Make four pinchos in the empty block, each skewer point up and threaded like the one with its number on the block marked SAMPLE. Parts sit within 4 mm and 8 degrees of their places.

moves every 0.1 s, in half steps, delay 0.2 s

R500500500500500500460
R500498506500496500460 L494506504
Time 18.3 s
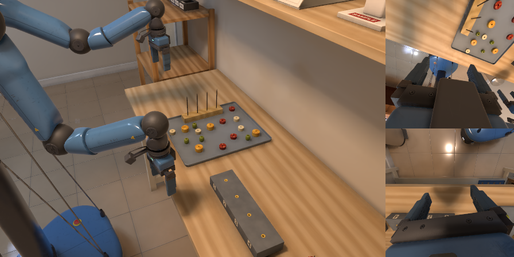C537 R469677414500600500445500584094e392637426 L460634545500600500554500416094e385600532

R501498514498488498460 L486518507
R501496526496476496500 L471540517
R502494542496462496460 L453562526
R503492560494448494460 L434580533
R500488576493436490471 L420588534
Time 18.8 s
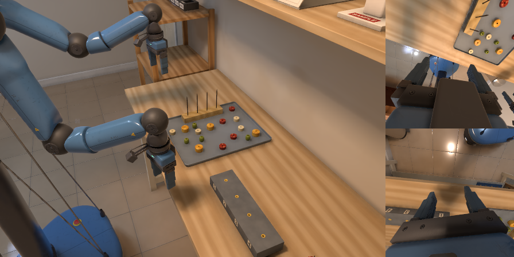C537 R469676419502600498434503575060e391638427 L456641547500600500554500416094e382604533

R496488584493428490500 L410588531
R494488584491424489500 L402584527
R490486584489424489500 L397578519
R484484583488424491500 L393572514
R482484581489426489500 L389566510
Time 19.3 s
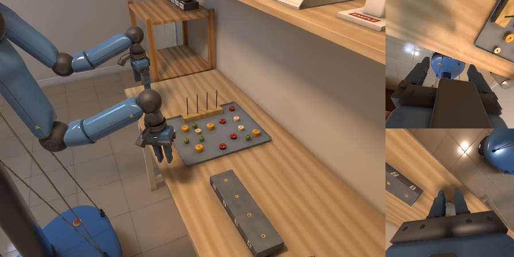C537 R469673440513599495403514519024e386639431 L432665555500600500554500416094e360624534

R478484581489426489500 L384560504
R472482579489426489500 L380550498
R468480576489426489500 L376542493
R464480574487424487500 L374534487
R462480574485424487500 L375526479
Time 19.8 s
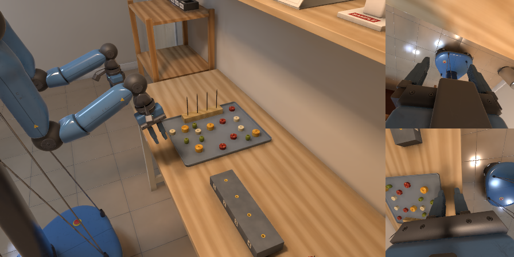C537 R464669461525597496413521455024e379640434 L403680557500600500554500416094e330638528

R458480572485426487500 L373514473
R456476570485428485500 L373506469
R452476566485428485500 L376496463
R449476561485428483500 L378486458
R449478555487434483500 L384476456
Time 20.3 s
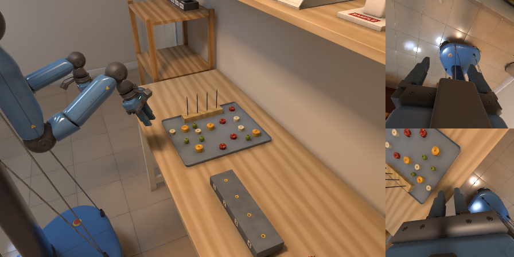C537 R452663481538593505468518407024e373640433 L368686551501600500554500416094e298639513

R453480548487442485500 L392468454
R462482536489454487500 L410464457
R470486528493464490500 L432466464
R479492521494474494500 L453474473
R487496513496482496500 L471484484
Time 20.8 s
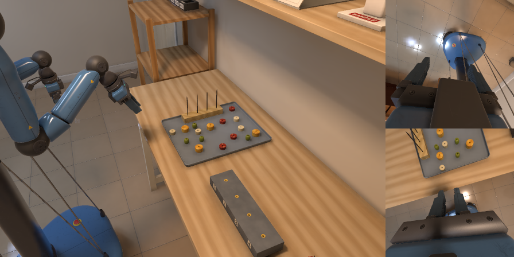C537 R439657495545588516527504404024e369640429 L338679539501600500554500416094e272628493

R494496506498490498500 L486490493
R498498502 L496496498
hold
hold
hold
B502500500
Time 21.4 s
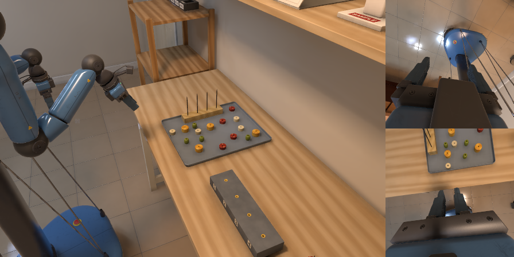C537 R436656499546587520541500409024e368640428 L330674535500600500554500416094e266622487

B507499501
B514499503
B520498504
B526498505
B532498506
B536497507
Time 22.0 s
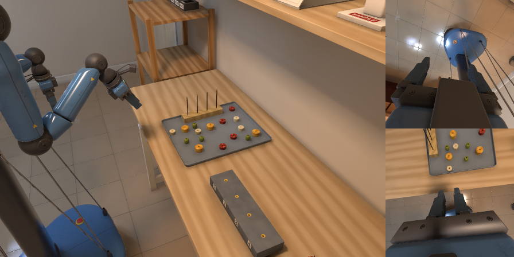C537 R440655501546586521542500409024e373640431 L334674537500600500555500417094e271622489

B538497507
B540497507
B541497507
B541497508
B539497508
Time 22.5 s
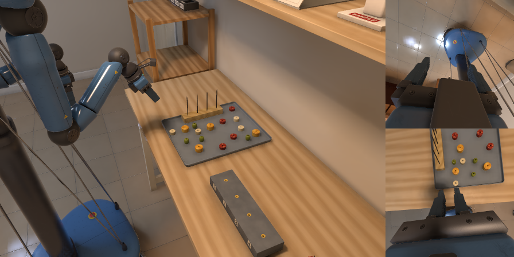C537 R457656515545587522544500410024e391640442 L350674547500600500557500418094e288622498

B537497507
B533497506
B529498505
B523498505
B518498504
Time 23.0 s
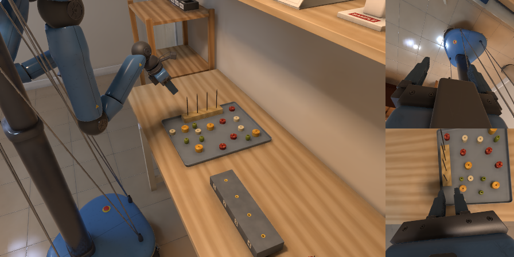C537 R475656529544587523546500411024e411640454 L367674559500600500559500420094e306622507

B511499502
hold
hold
hold
hold
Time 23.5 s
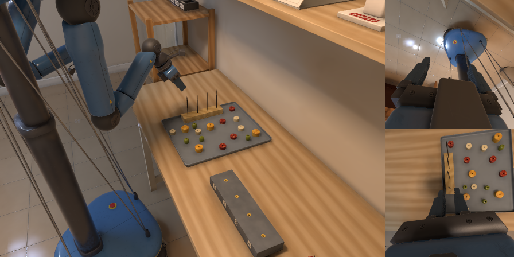C537 R481656535544587524547500412024e418640459 L373674563500600500560500420094e313622511

R500500500
hold
hold
hold
hold
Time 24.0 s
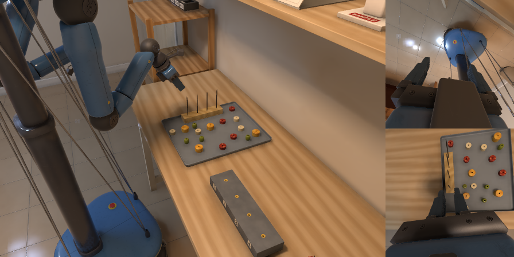C537 R480656534544587524547500412024e418640459 L373674563500600500560500420094e312622511

hold
R486508500
R475522503
R474550501500498500500
R480574498500496500500
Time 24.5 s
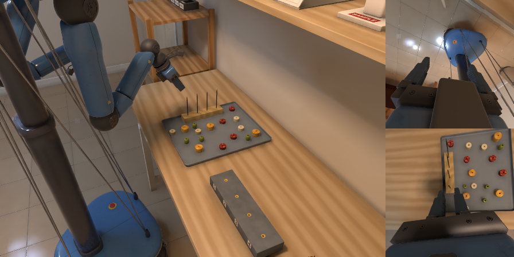C537 R480656534544587524547500412024e418640458 L373674563500600500560500420094e312622511

R491582495
R504572499500498500500
R514546504
R515522506
R509508505
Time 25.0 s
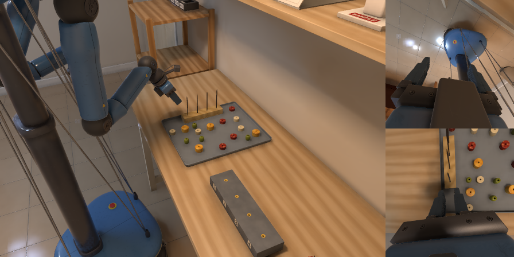C537 R475673534544587524549500413024e414640451 L373674563500600500560500420094e312622511

hold
hold
hold
hold
R521510513
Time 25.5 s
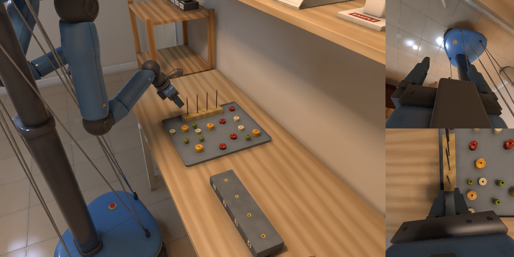C537 R478678535543587524549500413024e414640452 L373674563500600500560500420094e312622511

R541520523
R543518526
R534512520
R519506510
hold
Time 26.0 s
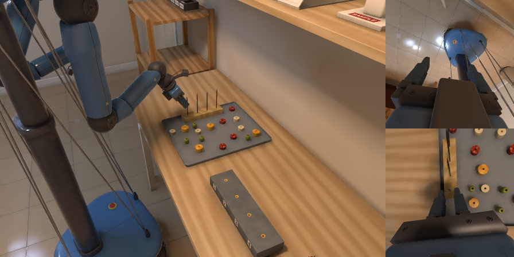C537 R485681539543587524549500413024e417640457 L373674563500600500560500420094e312622511

hold
R498498500502500500476
hold
hold
hold
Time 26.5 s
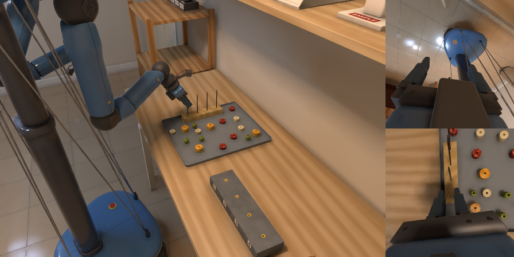C537 R487682540543587525549500413024e418640459 L373674563500600500560500420094e312622511

hold
hold
hold
hold
hold
